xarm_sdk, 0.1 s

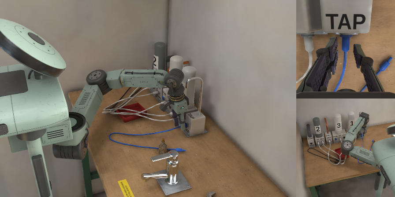R 733 64 63, 18 0 -98, 0 -100 0, 30. Base. Camera 114 -1052 949, 33 80 -51, 93 -38 1
arm.set_servo_cartesian([732.7, 63.5, 63.4, -179.7, -10.6, -0.3])
arm.set_gripper_position(212)
base.move(0.0, 0.0, 0.0)

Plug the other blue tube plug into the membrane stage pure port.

arm.set_servo_cartesian([718.1, 59.9, 79.7, -179.9, -10.2, -1.3])
base.move(-0.1, 0.0, 0.0)
